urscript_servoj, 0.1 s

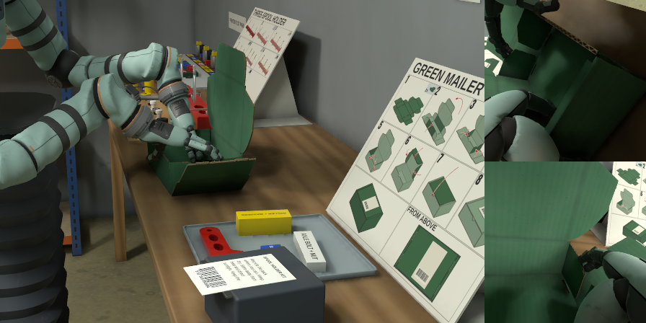R joints 4 10 -38 116 2 -85 106, 403 -60 47, 31 40 -86, 86 -50 7, 81, tips 11 -31 89, 19 111 89, 4 110 91. L joints 24 28 -35 103 64 -81 -16, 429 102 21, 26 17 -95, -22 97 12, 31, tips 13 -20 104, 18 -64 105, 3 -63 105. Torso joints 349. Base. Camera 284 -1376 446, 16 94 -29, 99 -17 0
servoj([0.0619, 0.1805, -0.6601, 2.0321, 0.0417, -1.4916, 1.8547]) # right
rq_move(0) # right
set_thumb([0.011, -0.031, 0.089]) # right
set_index([0.019, 0.111, 0.089]) # right
set_middle([0.004, 0.110, 0.091]) # right
servoj([0.4113, 0.4893, -0.6088, 1.8040, 1.1158, -1.4194, -0.2833]) # left
rq_move(158) # left
set_thumb([0.013, -0.020, 0.104]) # left
set_index([0.018, -0.064, 0.105]) # left
set_middle([0.003, -0.063, 0.105]) # left
set_torso([0.349])
set_base([0.000, 0.000, 0.0000])

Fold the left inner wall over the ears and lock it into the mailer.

servoj([0.0632, 0.1745, -0.6551, 2.0226, 0.0562, -1.4972, 1.8534]) # right
rq_move(1) # right
set_thumb([0.013, -0.031, 0.089]) # right
set_index([0.014, 0.104, 0.094]) # right
servoj([0.4075, 0.4985, -0.6033, 1.8006, 1.1332, -1.4058, -0.3070]) # left
rq_move(214) # left
set_thumb([0.013, -0.023, 0.103]) # left
set_index([0.018, -0.061, 0.105]) # left
set_middle([0.003, -0.059, 0.105]) # left
set_base([0.000, 0.000, 0.0001])
